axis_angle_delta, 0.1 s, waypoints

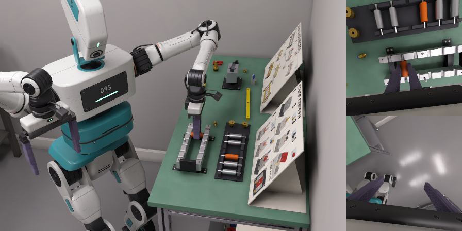R 381 -336 1146, 0 0 -100, 0 -100 0, 128. L 361 261 903, 0 0 -100, 57 -82 0, 20. Base. Camera 1356 -710 1956, -63 53 -57, 67 74 -5

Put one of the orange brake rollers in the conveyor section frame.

right position: 0.0 0.0 0.0
left position: 0.0 0.0 0.0; rotation: -0.67 -0.68 -0.32 0.2; gripper: 2.8
base: -0.1 0.0 0.0
